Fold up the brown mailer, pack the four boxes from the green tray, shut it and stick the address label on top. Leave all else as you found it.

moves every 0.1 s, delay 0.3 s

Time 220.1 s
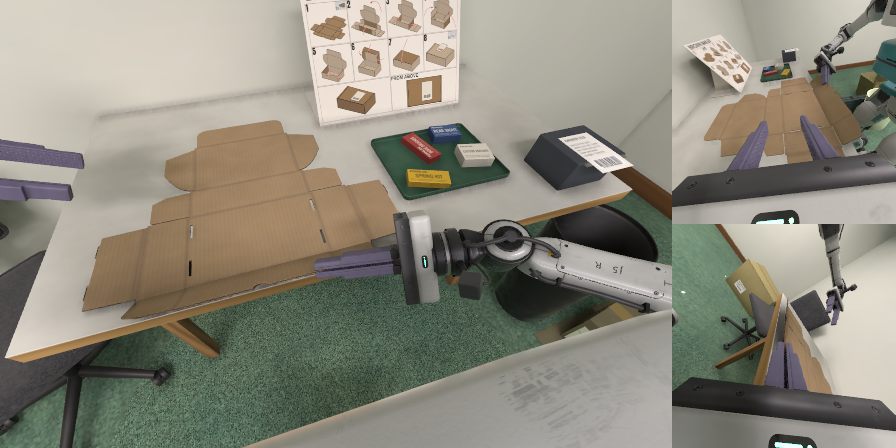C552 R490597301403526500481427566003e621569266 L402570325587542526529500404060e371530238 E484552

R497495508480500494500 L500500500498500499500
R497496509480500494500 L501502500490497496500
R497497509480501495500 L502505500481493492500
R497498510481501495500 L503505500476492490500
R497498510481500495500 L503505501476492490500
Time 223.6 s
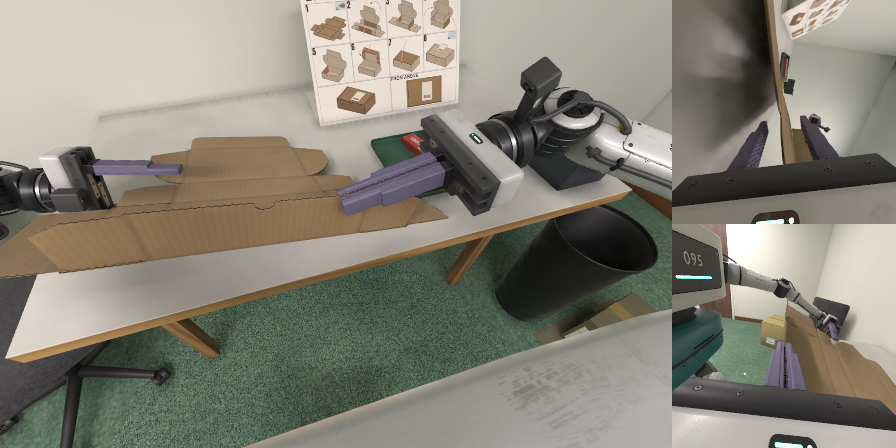C552 R499559301406520472471500596002e623552276 L436585333598512513508406533060e385544258 E484552

L500500499500500500463
L499500500
hold
hold
hold
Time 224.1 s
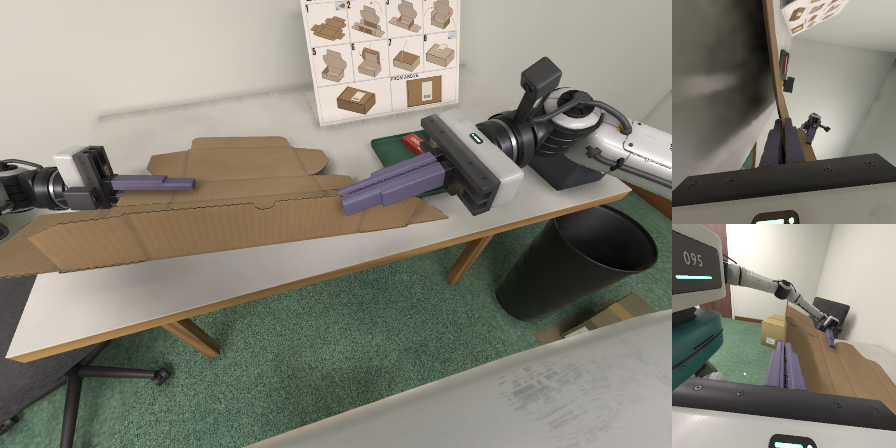C552 R499559301406520472471500596002e623552276 L437585333599512512507406533003e385545259 E484552

R500502499 L499499500504501501500
R499505498499500499500 L499498501509501502500
R498508497 L499497501513502502500
R497509497500500498500 L499498500516502502500
R497510496499500498500 L499498499518503503500
R496511496498500498500 L499499499519503504500
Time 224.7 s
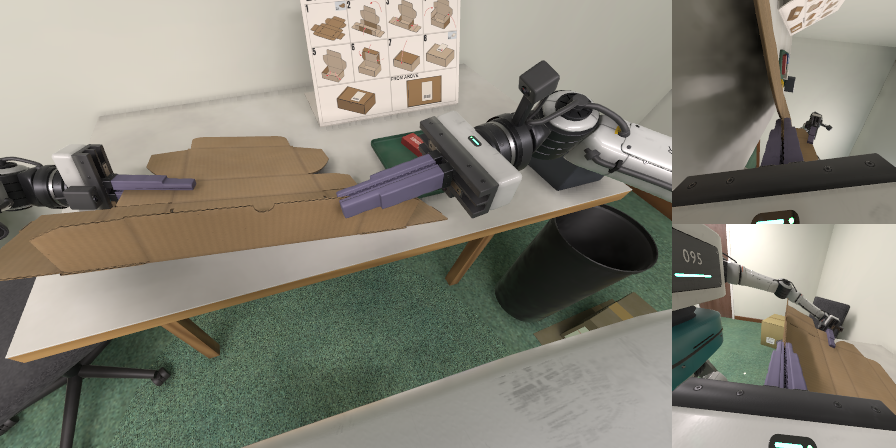C552 R499561301406521472471500596002e623553276 L437585334598513512510404525002e386545259 E484552

R496513497498500498500 L499499498521503504500
R496513498498500498500 L499500497523503504500e495496496
R496514498497500497500 L499502496524503505500
R496514498496500497500 L500503495525503505500
R496515498495500497500 L500505493526503505500
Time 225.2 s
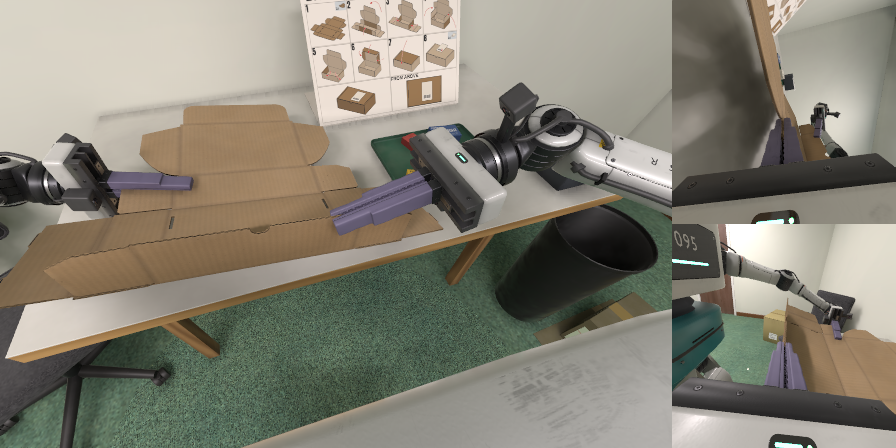C552 R497567299408525471470503595002e621555277 L437584333598515512517402490002e384544257 E484552

R495516499495500497500 L500506492526503505500
R495516500494500496500 L500505492526503505500
R496516500494500496500 L501506492526503505500
R496517501493500496500 L501507491526502505500
R496517501493500496500 L501507491525502505500e491502485
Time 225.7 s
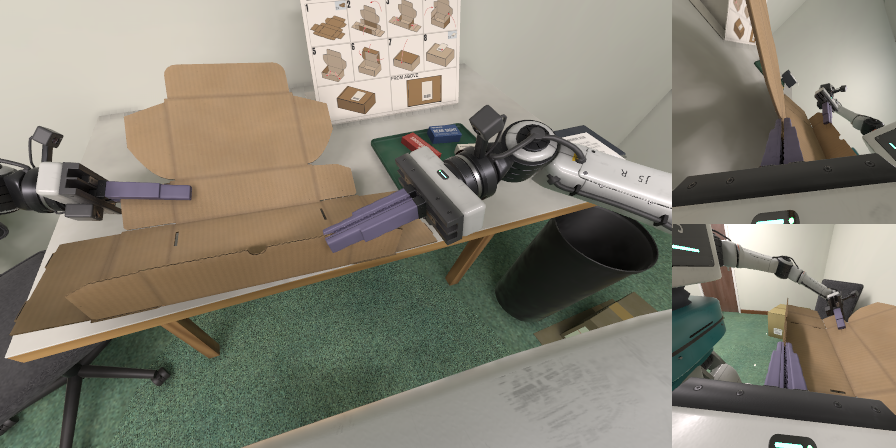C552 R495575298410528468470510595002e619558279 L436586330597519514523416451002e380543252 E484552

R496516502493500496500 L500507491525502504500e492502485
R497515502492501496500 L501509491524502504500
R497515503492501496500 L501509491522502504500
R497514503492501496500 L501508492521501503500
R498513503492501496500 L501508492519501503500
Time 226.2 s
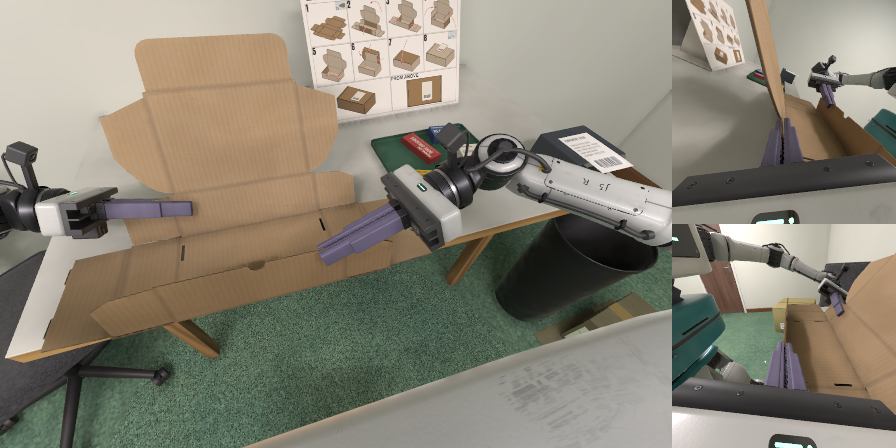C552 R492585298413532463470525592002e614563283 L437590325596520521528454416002e373545242 E484552

R498511503493501497500 L501507493517501502500
R499510503494501498500 L500506494514500502500
R499508503495501498500 L500505495511500501500
R499504502 L500504497507501500500
R500502501 L500502499503501500500
